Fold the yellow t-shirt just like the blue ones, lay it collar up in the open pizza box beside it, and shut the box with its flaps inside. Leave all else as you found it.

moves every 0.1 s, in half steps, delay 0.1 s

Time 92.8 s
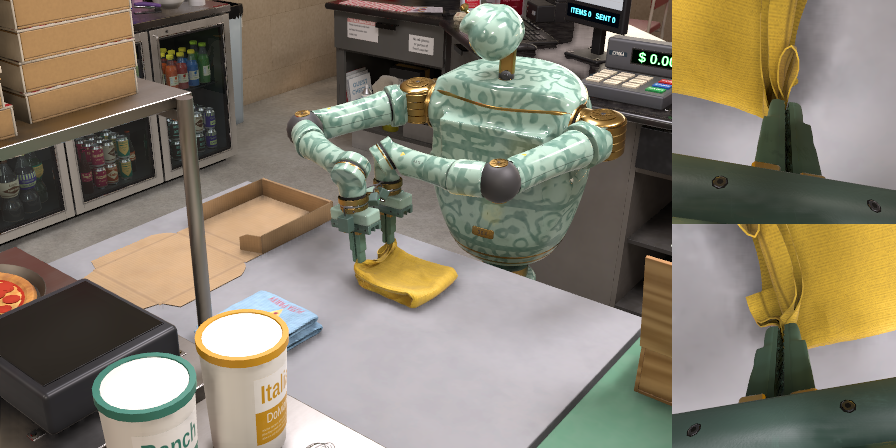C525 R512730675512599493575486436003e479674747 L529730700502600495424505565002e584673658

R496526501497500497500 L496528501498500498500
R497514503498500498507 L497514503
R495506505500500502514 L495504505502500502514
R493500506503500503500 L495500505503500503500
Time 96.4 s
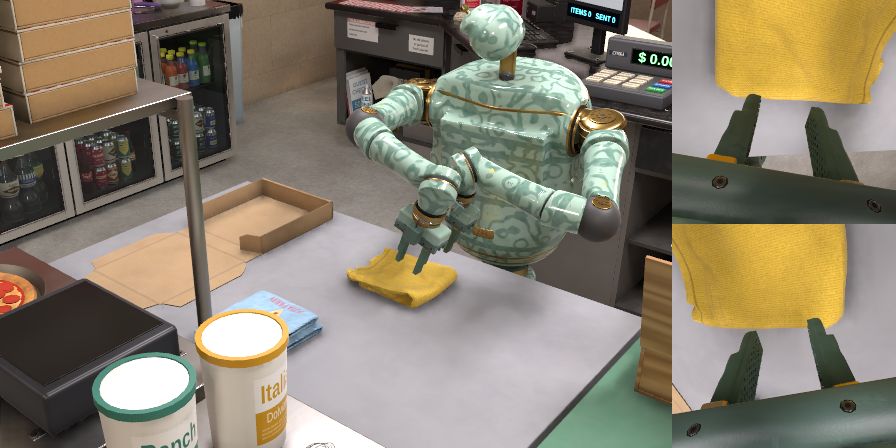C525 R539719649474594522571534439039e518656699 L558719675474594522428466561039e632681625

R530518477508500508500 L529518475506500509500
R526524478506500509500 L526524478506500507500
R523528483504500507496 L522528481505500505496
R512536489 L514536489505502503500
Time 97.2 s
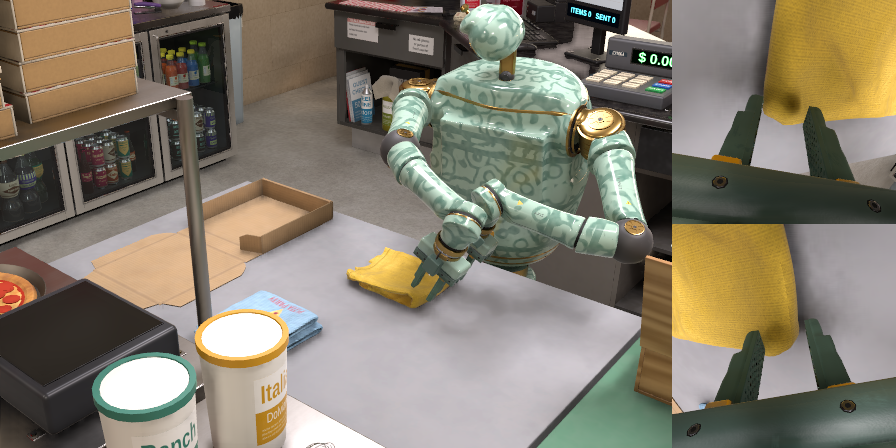C525 R545733644468591528569543441032e535668693 L564732670468591528431458559032e647694627

R498528502 L499528504
R498518502 L498518502
R498510502 L498512502
R498504502
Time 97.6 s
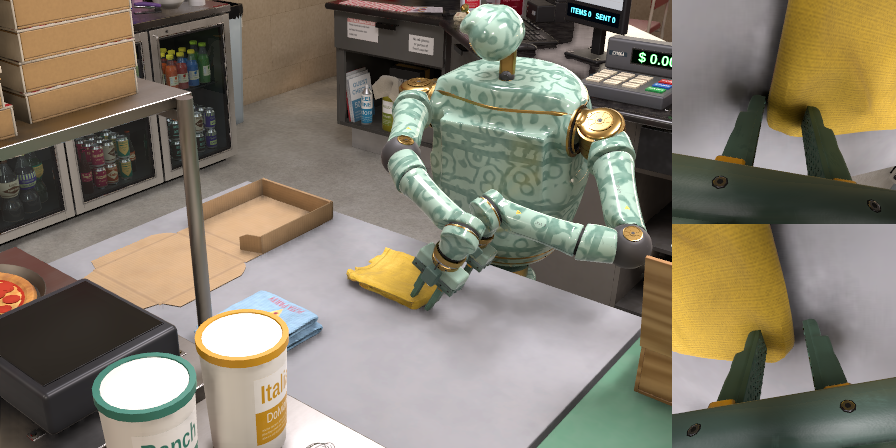C525 R545738644468591528569542441032e535671693 L563737670468591528431458559032e648697628

hold
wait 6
R497500503
R495500505 L498500502
R493500506 L497502503
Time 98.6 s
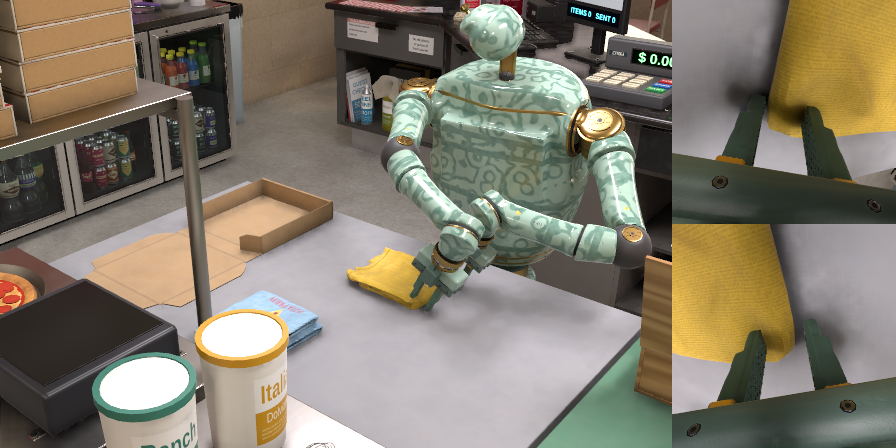C525 R545738644468591528569542441032e534671694 L563737670468591527431458559032e648697628

R493502506500500500494 L497502505500500500494
hold
R500504502500500500493 L498504502500502502491
R502502500
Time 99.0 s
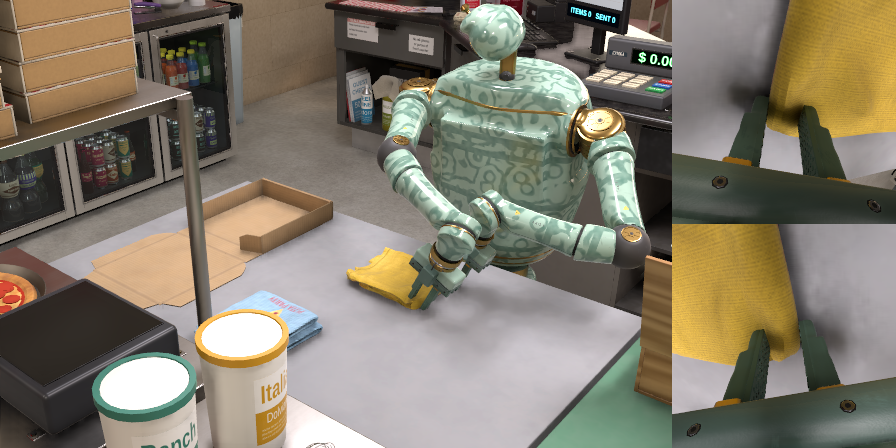C525 R544738645468591528569542441020e533671694 L563737670468591527431458559022e647697629

R502502500500500500495 L502502500500500500492
R502502500
R502502500500500500495 L502502500500500500496
R504502499 L504502499
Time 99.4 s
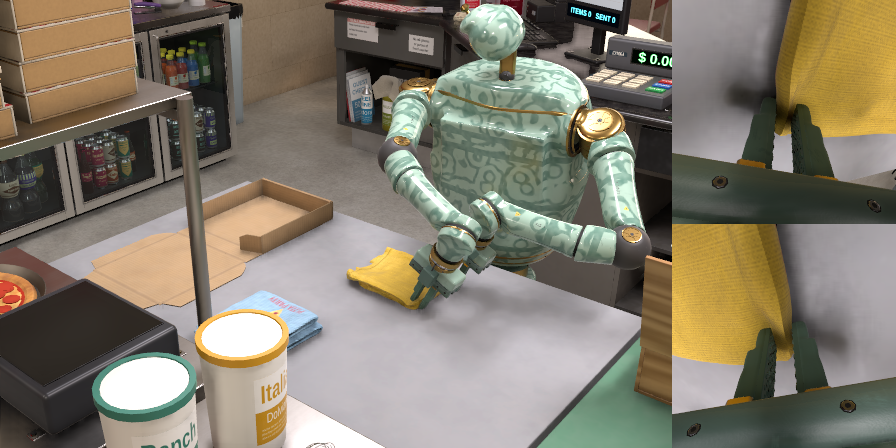C525 R544739645468590528569543441012e534671694 L563738670468591527431458559012e648697629

R503504497500500500497 L503504497500500500497
R502504498
R502504500 L503504497
hold
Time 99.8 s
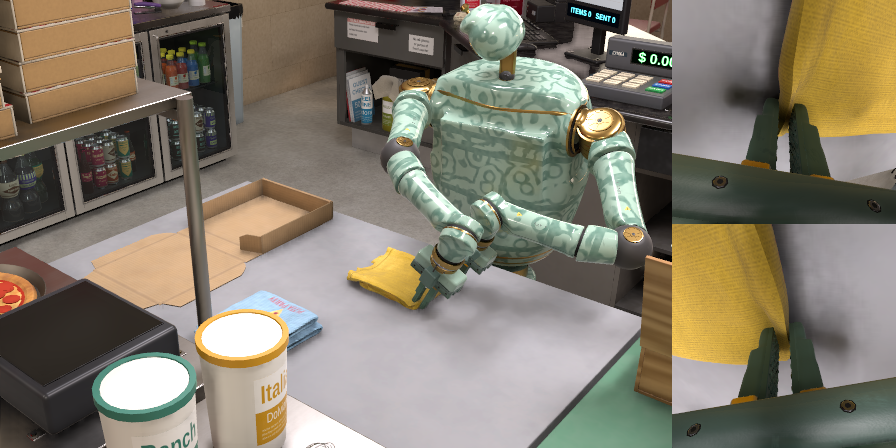C525 R544739644467590528569543441011e535671694 L563738670468590528431457559011e648697629

R502504500500500498494 L502504500500500498495
R502504500500500498494 L500504500500500498495
hold
hold
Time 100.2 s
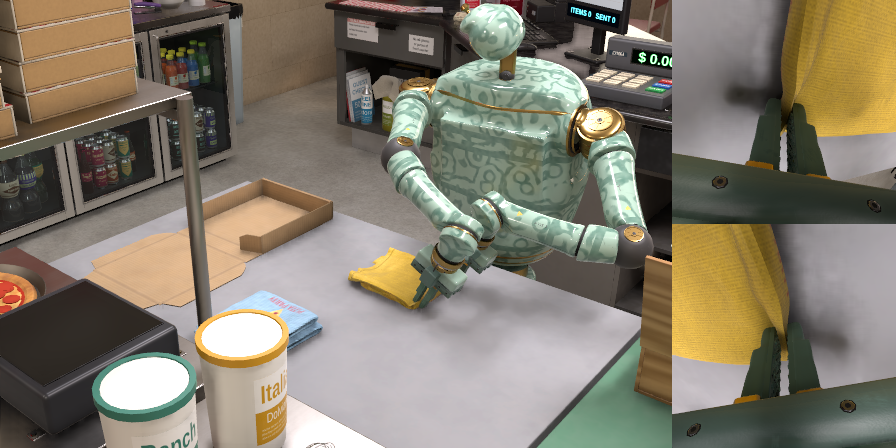C525 R544739644467590528569543441008e535671694 L563737670468590528431457559007e648697629

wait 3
R500500500 L502502500
R498492502 L500494500
R495480505498500498500 L498482502
R493466506497500497500 L495466505498500498500
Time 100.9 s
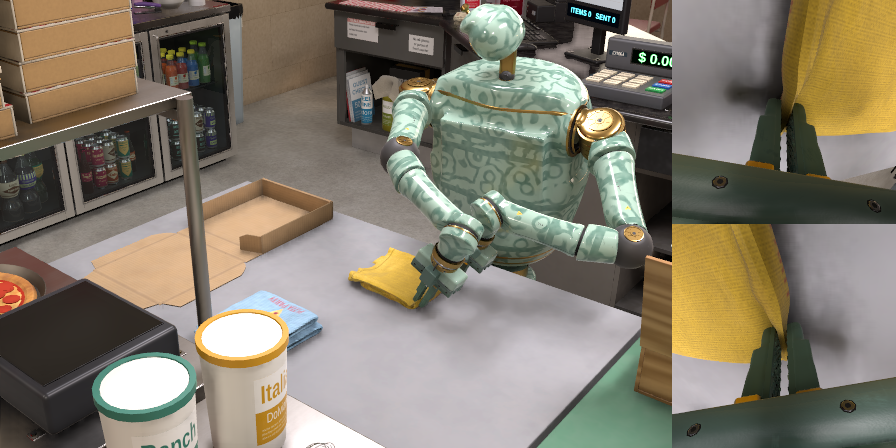C525 R544737645468590528569543441007e533670694 L563736670468591528431458559007e648696628

R492452508497500495500 L492452508495500497500e471472490
R490446510497500495500 L490446510497500495500e465466489
R490446512495500495500 L490444510497500495500
R490446510495502495500 L490446510495500495500
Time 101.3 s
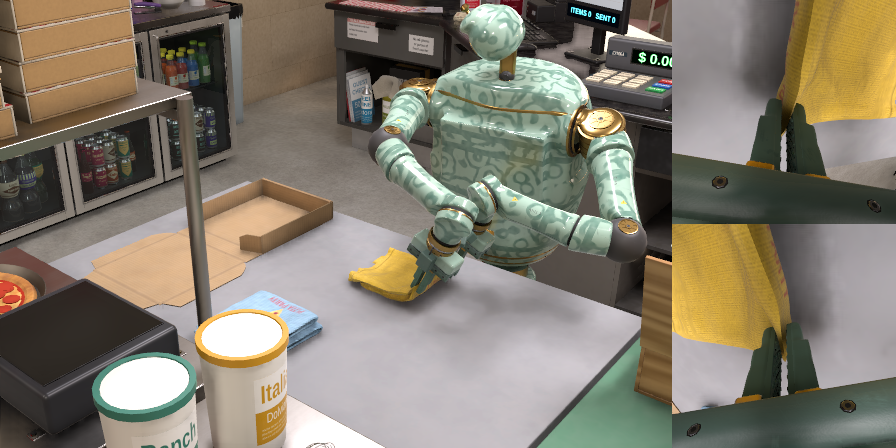C525 R542727646470592525570539440007e524662696 L562726671470592525430461560007e641688625

R488446511497504495500 L490446508494502493500
R485448514496504493500 L490446508494504493500
R483448514494506491500e460458523 L490448508494508491500
R483450516492510492500 L490450508492510492500
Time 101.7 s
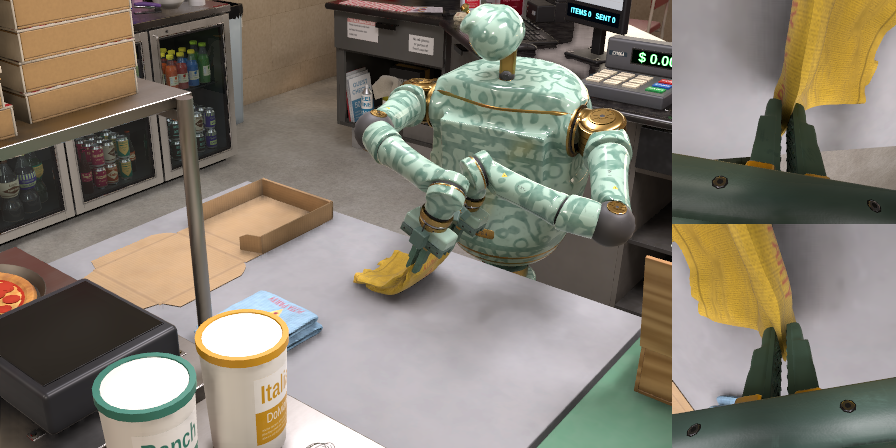C525 R539716649475594522571533437007e516653700 L560715673475594522430467563007e632677624

R483450516492512492500 L489448507492510492500
R483450516492512490500 L489448507492510492500
R483450516490512490500 L491450504490514490500
R483450514490514490500 L494450501490516490500e466446512
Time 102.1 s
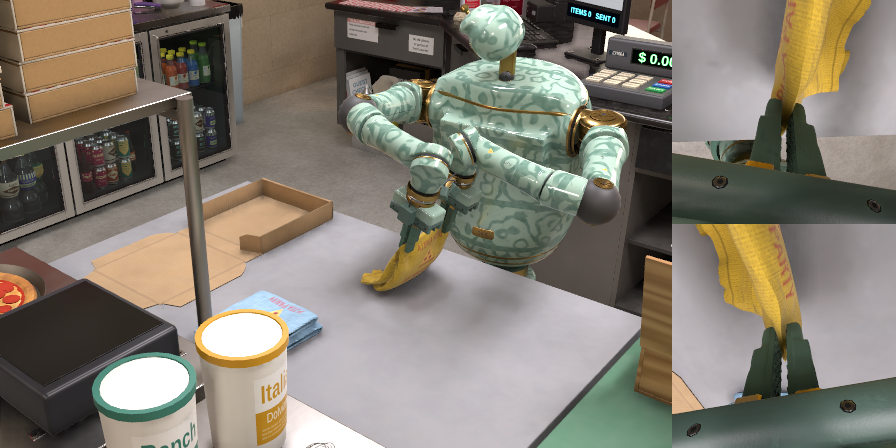C525 R536705652484597517567524430007e508646707 L557704674483597517433476570007e624664624

R484450512490518490500 L498448498488516490500e470446513
R488448511488520490500 L501448494488520490500
R488450511488522490500 L501450487488524490500
R486450509488526490500 L502450483488526490500
